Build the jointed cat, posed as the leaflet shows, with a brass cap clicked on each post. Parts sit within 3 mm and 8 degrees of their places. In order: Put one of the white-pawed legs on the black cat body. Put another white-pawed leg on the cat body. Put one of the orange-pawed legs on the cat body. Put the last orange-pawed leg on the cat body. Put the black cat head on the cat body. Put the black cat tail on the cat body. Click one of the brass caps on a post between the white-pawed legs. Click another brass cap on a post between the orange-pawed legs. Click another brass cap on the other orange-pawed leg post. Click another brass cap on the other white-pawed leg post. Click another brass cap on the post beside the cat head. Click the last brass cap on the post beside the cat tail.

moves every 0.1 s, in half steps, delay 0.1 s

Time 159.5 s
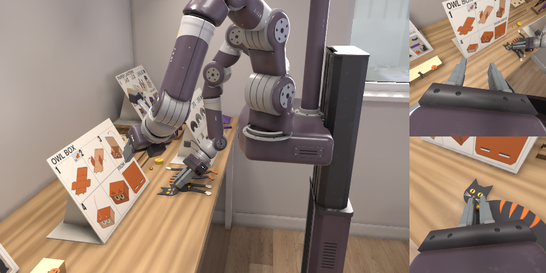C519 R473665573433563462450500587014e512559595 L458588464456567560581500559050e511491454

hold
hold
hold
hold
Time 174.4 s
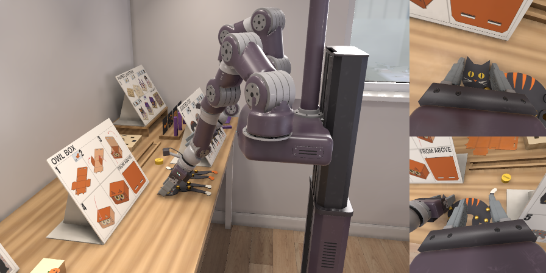C519 R483635607426567499498500600050e526527607 L460667568439579508514500599059e514562531

hold
hold
L503498499500500500510
L503498499500500500507
L501496498
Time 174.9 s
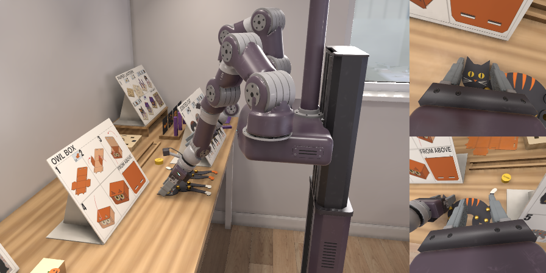C519 R483635607426567499498500600050e526527607 L460667568439579508514500599069e514562531

L501480498
L503460497
L516440497500508500500
L532428494501516498504
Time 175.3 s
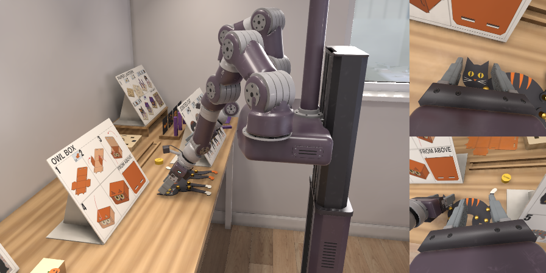C519 R483635607426567498498500600050e526527607 L460663568439579508514500599066e515559531

L550428492499522497500
L561432490498528495500
L565436489498532495500
L561440490498530495500
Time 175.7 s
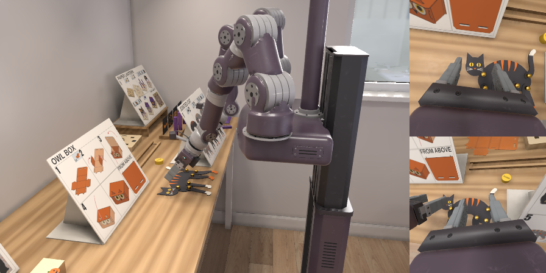C519 R483635606425567498498500600050e526527607 L471646567444580519532500595070e522539523

L548454492497522497500
L534468493499516497500
L518484496
hold
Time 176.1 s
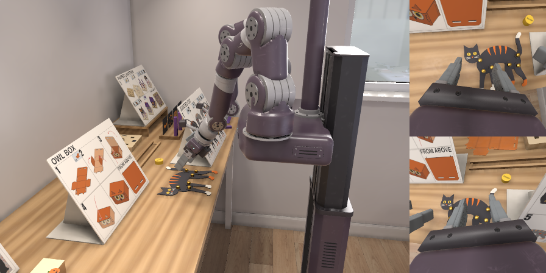C519 R483635606425567498498500600050e526527607 L479638566448581526545500589070e524530520

L501498498
hold
hold
hold
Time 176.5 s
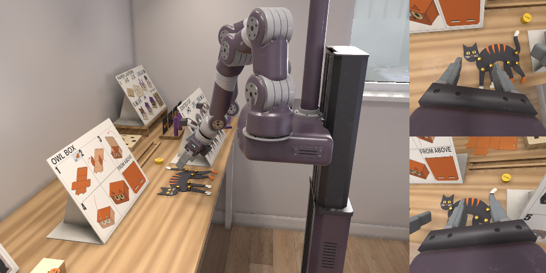C519 R483635607426567498498500600050e526527607 L480638566449582527546500589070e525529520

hold
hold
hold
hold
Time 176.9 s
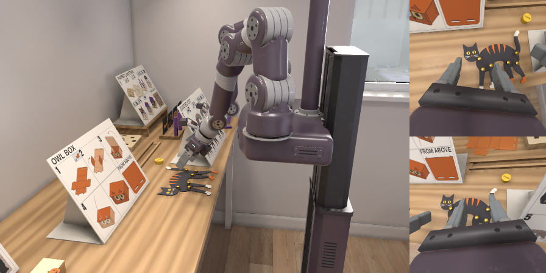C519 R483635607426567499498500600050e526527607 L480637566449582527546500589070e525529520

hold
hold
hold
hold
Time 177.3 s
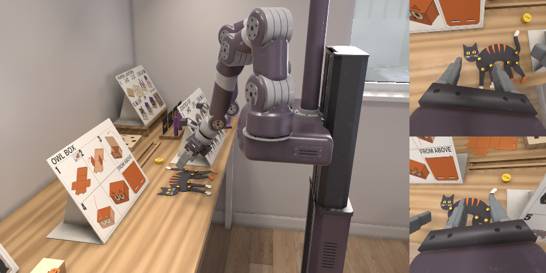C519 R483635607426567499498500600050e526527607 L480638566449582527546500589070e525529520

done
